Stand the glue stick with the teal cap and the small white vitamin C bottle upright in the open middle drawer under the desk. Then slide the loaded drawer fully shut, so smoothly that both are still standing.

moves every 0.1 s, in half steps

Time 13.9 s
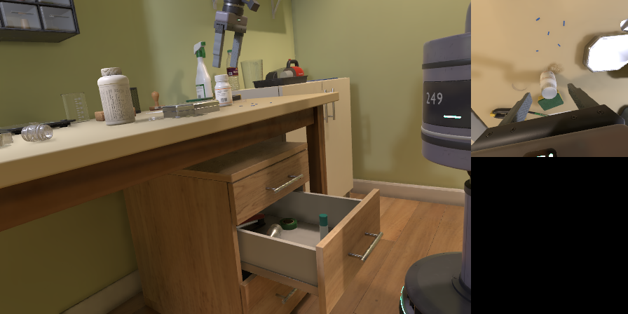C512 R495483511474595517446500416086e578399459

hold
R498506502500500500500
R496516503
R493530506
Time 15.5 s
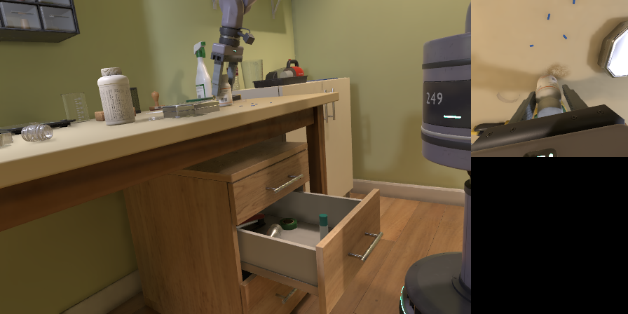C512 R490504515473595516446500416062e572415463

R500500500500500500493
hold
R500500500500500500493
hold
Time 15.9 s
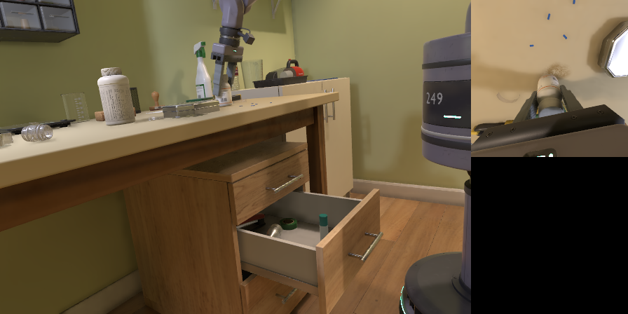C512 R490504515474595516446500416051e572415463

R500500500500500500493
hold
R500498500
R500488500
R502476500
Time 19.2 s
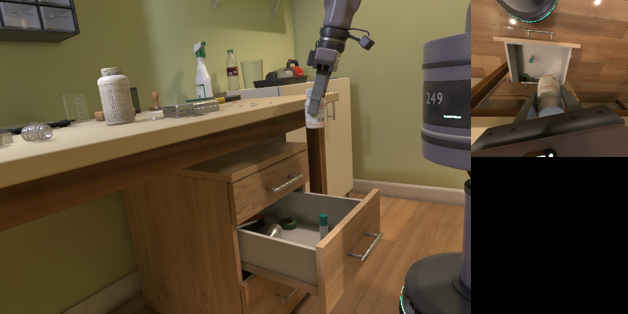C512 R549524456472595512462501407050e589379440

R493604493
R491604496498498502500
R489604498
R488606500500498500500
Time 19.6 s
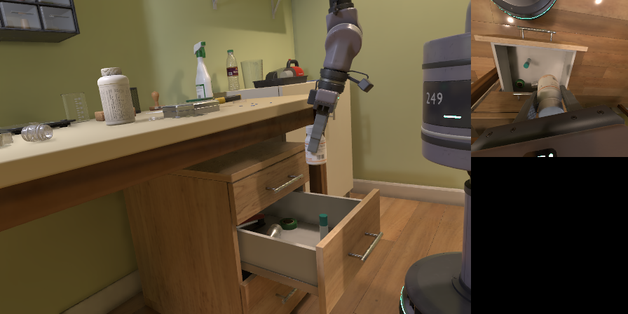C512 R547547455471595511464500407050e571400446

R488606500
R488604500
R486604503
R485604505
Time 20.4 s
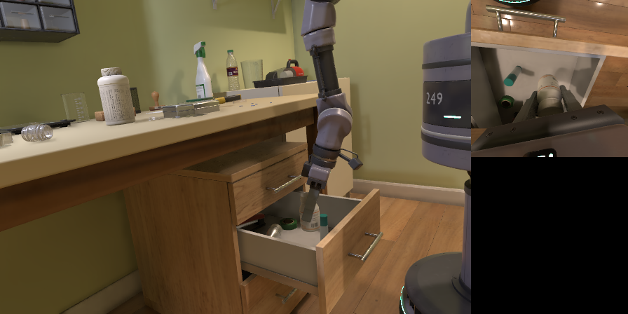C512 R541594457472595511464500407050e558446450

R482598510
R484590509
R487572509
R491554506
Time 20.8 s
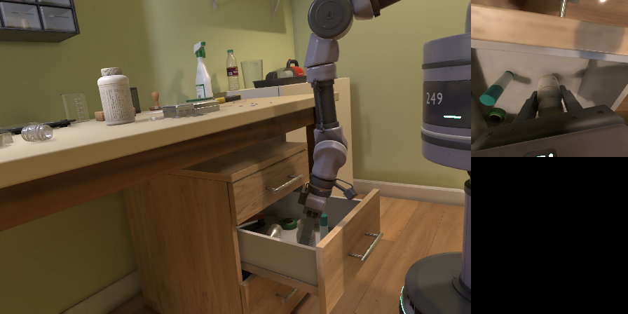C512 R538612459472595511464500407050e561466450

R495536503
R498520500
R500508500
hold
hold
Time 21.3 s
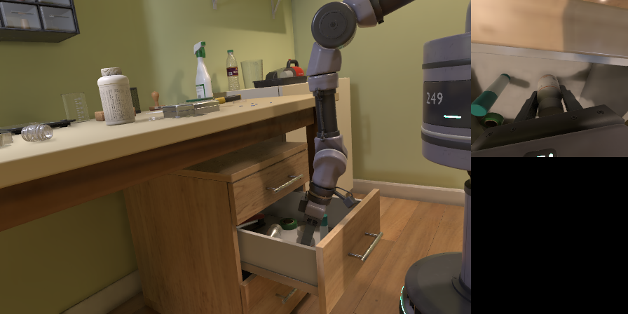C512 R537616459471595511464500407050e562472449

R500502502500500500526
hold
R500502500
hold
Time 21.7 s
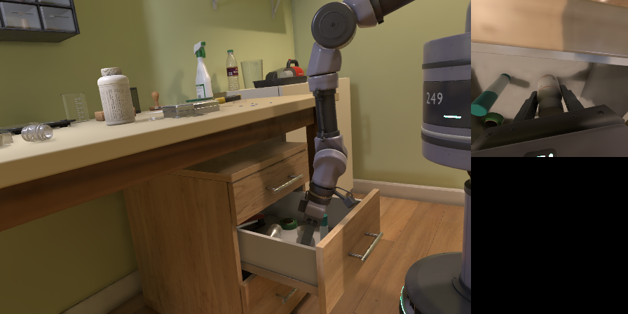C512 R537616459471595511464500407053e562472450

hold
hold
R500494500
R502486500
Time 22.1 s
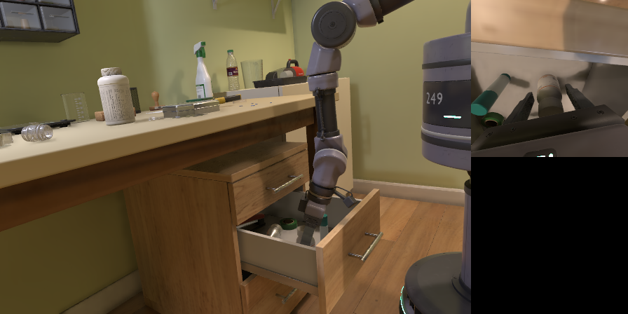C512 R537615459471595511464500407076e562472450

R504468499
R504448499
R509430496502496500500
R513412495504488497500
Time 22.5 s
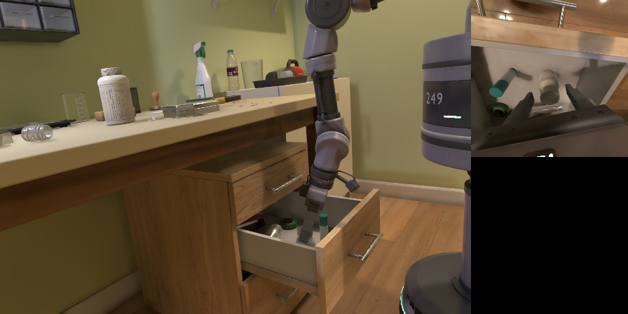C512 R539603458471595511466501406076e560461450

R519408492507480493500
R522418489508472490500
R528434486508468490494
R535450481508466490500
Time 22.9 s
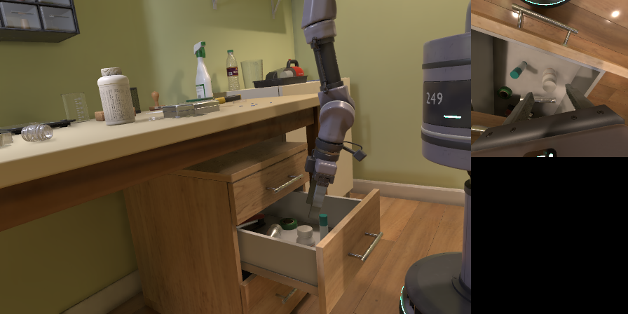C512 R545586456474596511487508401076e558442450

R540464476510464490488
R543478471510464490500
R545488469508466490480
R549496468506466491500
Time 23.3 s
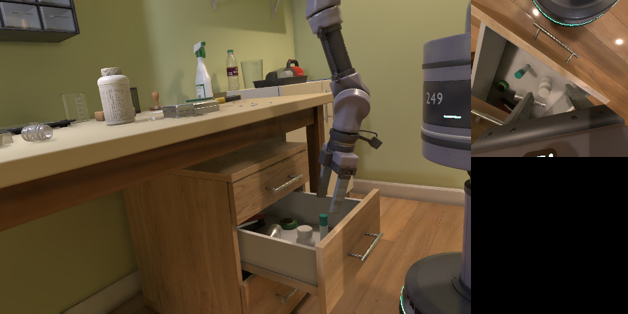C512 R554581449478597512515515402076e557437446

R551500467506466491472
R550500465506466491500
R548500466506464491493
R547502468506464491500
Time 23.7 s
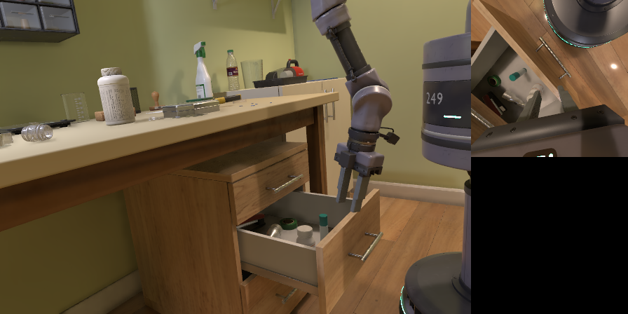C512 R565581442481598511541518411041e556438441

R545508469507466493494
R543516471505466493500
R536534476504466491497
R525560483504468491500
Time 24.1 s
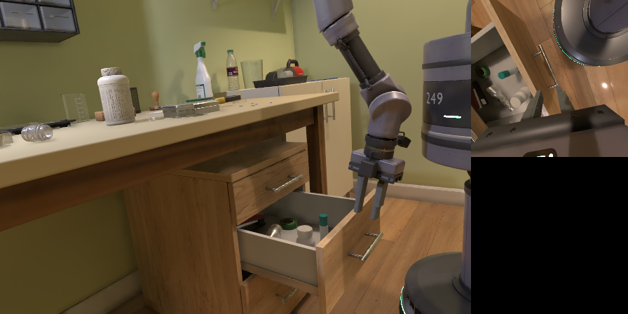C512 R573585437484598511562518423032e554445435

R516572491505472493500
R507570496503480495500
R500558500504488497500
R498538500502492498500
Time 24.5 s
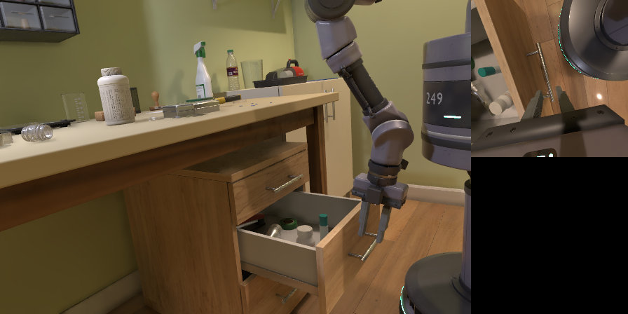C512 R575601436486598512574518436032e555459432

R500520500
hold
R500500500500500500500
hold
hold
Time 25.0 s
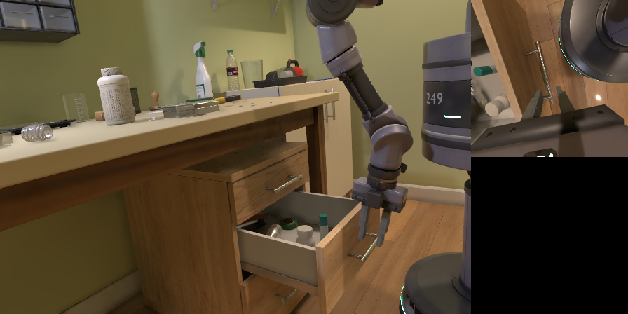C512 R575603436487598511575517437032e555461432

R498506502
R496516503500500500497
R496526503
R493534506
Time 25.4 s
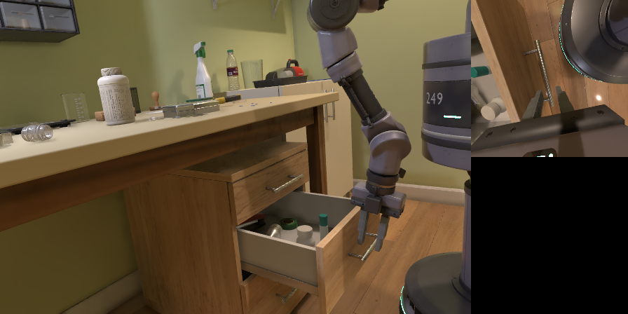C512 R574607436487598511575517437029e556464433

R493540506500500500496
R493538506500500500497
R495528505
R496518503
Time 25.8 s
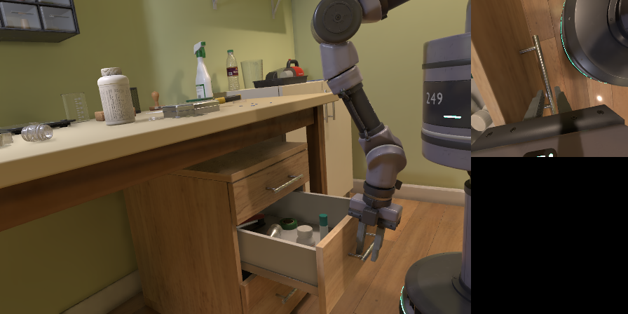C512 R573614437487599511575517437026e558471434

R498508500
R500502500
R500500500500500500493
hold
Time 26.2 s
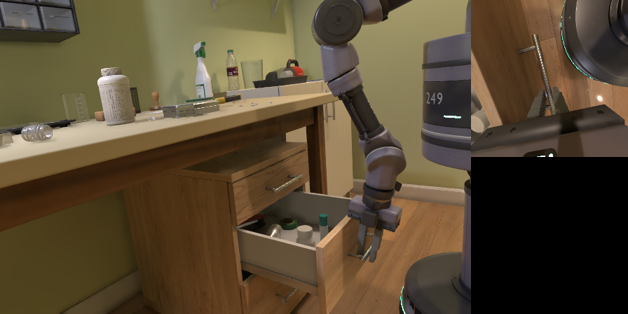C512 R573615437487599511575517437019e558472434

R500500500500500500493
hold
R500500500500500500496
hold
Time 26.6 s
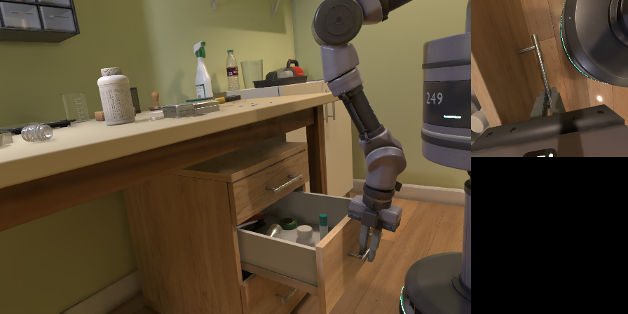C512 R573615437487599511576517437012e558472434

hold
R496500503500500502500
R491500508503500504496
R484500513505500505500
R479500518506500507500
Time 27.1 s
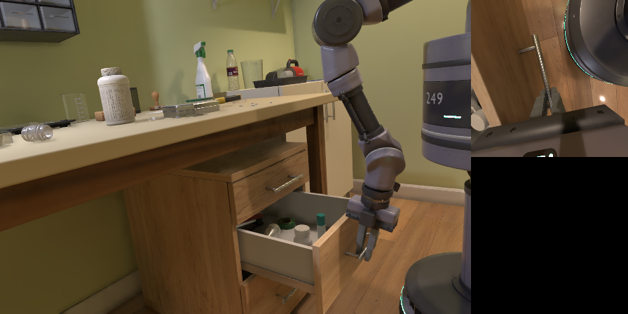C512 R571615439484598513575520437012e558472434

R472500524506500509500
R467498529508500511500
R460498535511500512500
R458498535513502514500
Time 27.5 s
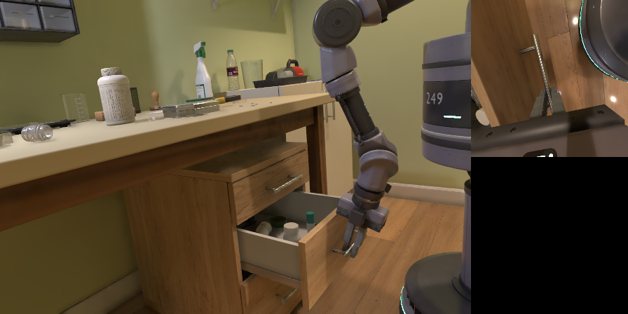C512 R563615446477595519573530439012e559473437

R457498537513502516500
R457498537513500514500
R455498538511500514500
R457498537511500514500
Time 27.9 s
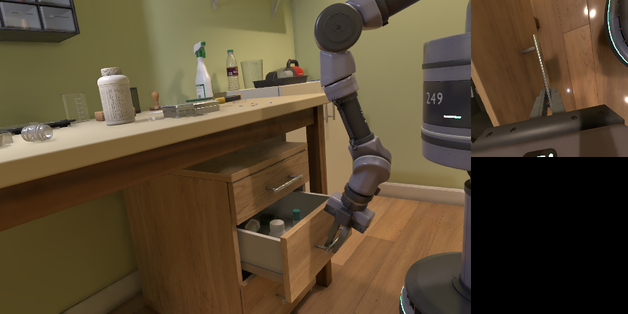C512 R553615454467590527569543442012e560475438

R457498537513500514500
R457498537513500514500
R457498537511500514500
R457498537511500514500
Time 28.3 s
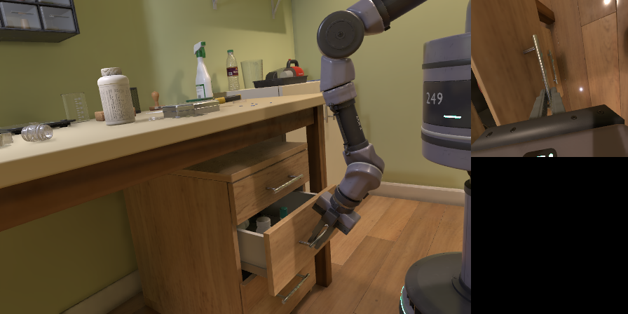C512 R544615462458583535564555447012e562478440

R457498537511500514500
R457498537513500514500
R458498535513500514500
R462498532511500514500
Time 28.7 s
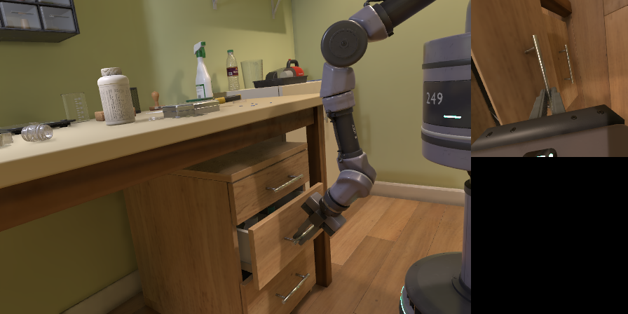C512 R534614470449575543557566452012e564483442

R465498529508500511500
R470498524506500507500
R479498518
R484498513502500502500
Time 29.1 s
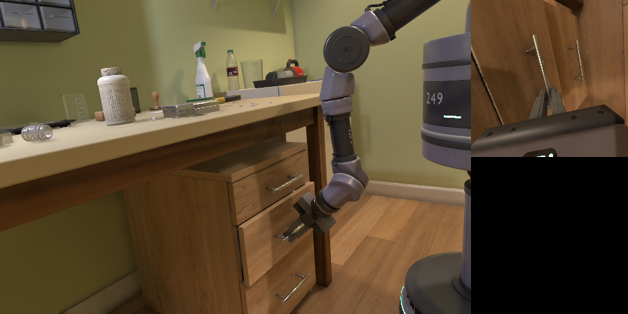C512 R528614475446571545555570454012e566486444

R486498513
R491498508
R495498505
R496498503
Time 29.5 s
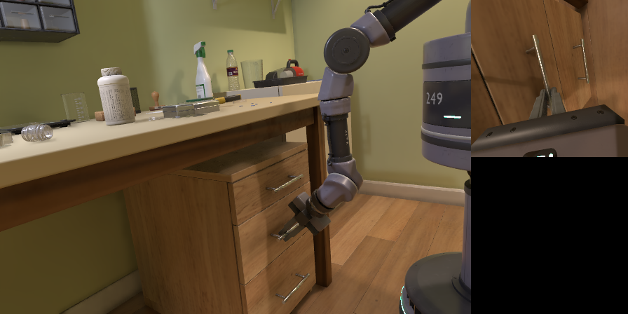C512 R526614477446571546554571455012e567487444

R495498505
R491498508500500500500
hold
hold
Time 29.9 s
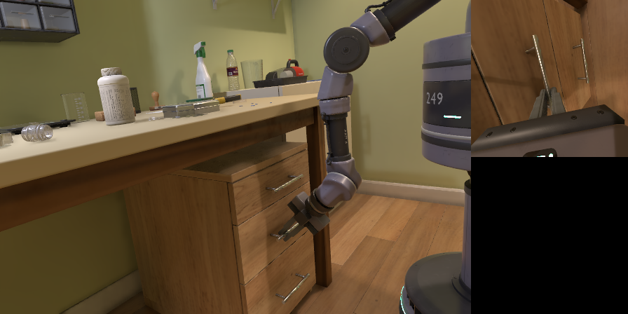C512 R525614477446571545555570454012e567486445

R500500500500500500500
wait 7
R500500500500500500520
hold
hold
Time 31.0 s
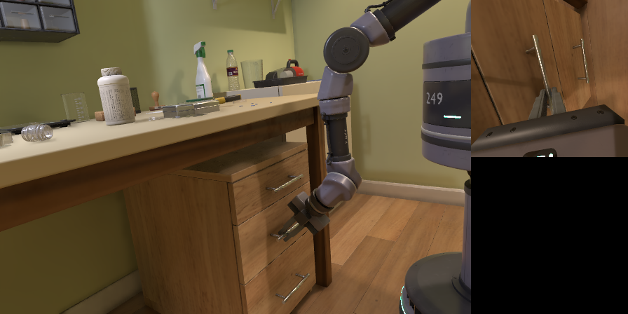C512 R525614477446571545555570454024e567486445

hold
hold
R502496500
R504488497
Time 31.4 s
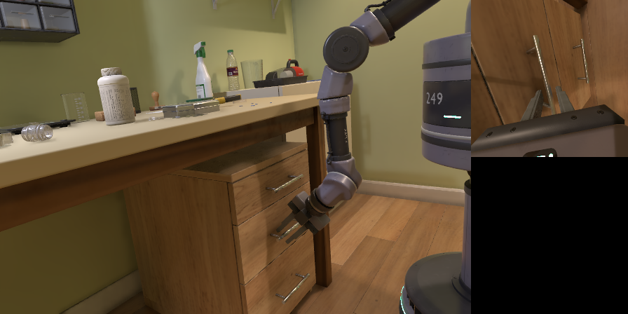C512 R526613477446571545555570454032e567486445

R512476489500500502500
R528466476500500502538
R545458460
R561458449502500500540
